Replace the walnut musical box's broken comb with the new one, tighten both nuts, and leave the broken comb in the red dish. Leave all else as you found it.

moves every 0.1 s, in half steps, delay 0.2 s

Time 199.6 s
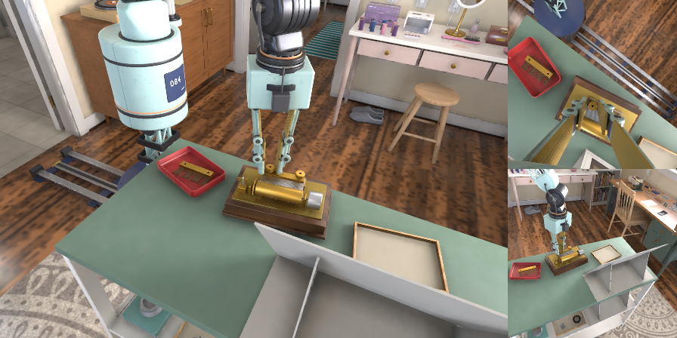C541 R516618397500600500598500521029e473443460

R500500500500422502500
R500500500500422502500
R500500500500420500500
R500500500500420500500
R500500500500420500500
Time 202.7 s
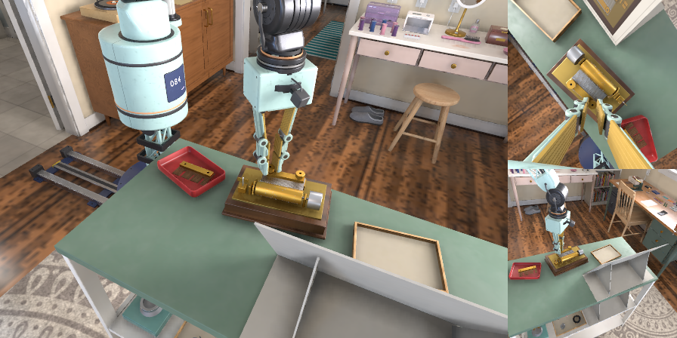C541 R516618397500600500406500467020e473443460

R498500500500582500500
R498500500500582500500
R498500500500582500500
R498500500500582500500
R498500500500582500500
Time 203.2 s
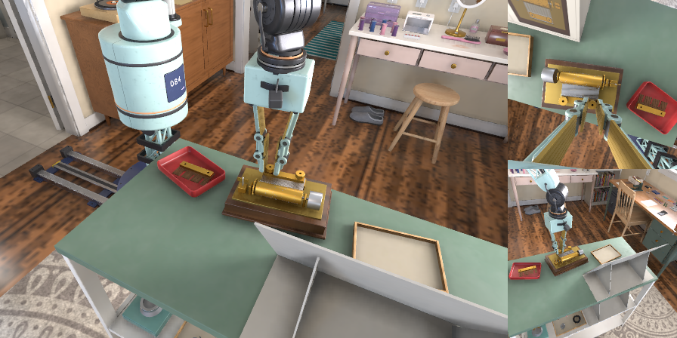C541 R516618397500600500409500542020e473443460

R498500500500580500500
R498500502500582500500
R498500502500582500500
R498500502500582500500
R498500502500582500500
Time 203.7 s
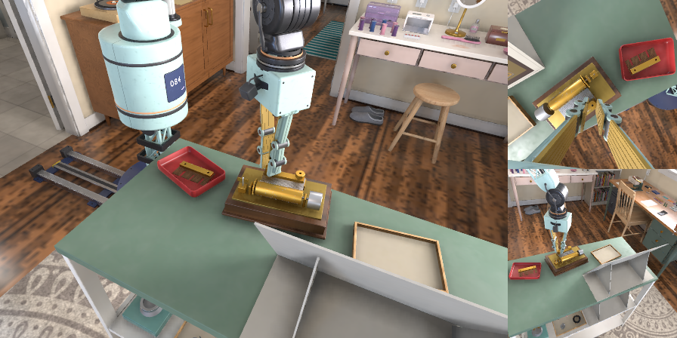C541 R516618397500600500466500594019e473443460

R498500502500580500500
R498500502502580500500
R498500502502582500500
R498500502500582500500
R498500502500582500500
